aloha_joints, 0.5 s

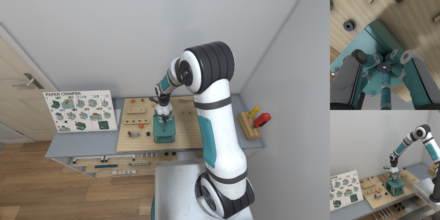R joints -20 34 112 2 38 114, 506 168 143, -6 0 -100, -10 -100 1, 22, tips 0 -20 146, 16 -9 145, 13 13 146, -9 17 147, -20 -4 147. Torso joints 768. Base. Camera 17 185 905, 59 -3 -81, -5 -100 0
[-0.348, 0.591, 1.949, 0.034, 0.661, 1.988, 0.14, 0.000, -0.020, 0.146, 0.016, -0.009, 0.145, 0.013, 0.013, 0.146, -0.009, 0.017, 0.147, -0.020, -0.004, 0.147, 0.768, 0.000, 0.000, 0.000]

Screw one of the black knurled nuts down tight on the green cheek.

[-0.347, 0.591, 1.947, 0.038, 0.668, 1.992, 0.21, 0.000, -0.025, 0.145, 0.022, -0.010, 0.145, 0.016, 0.017, 0.145, -0.012, 0.022, 0.146, -0.025, -0.005, 0.146, 0.768, 0.000, 0.000, 0.000]
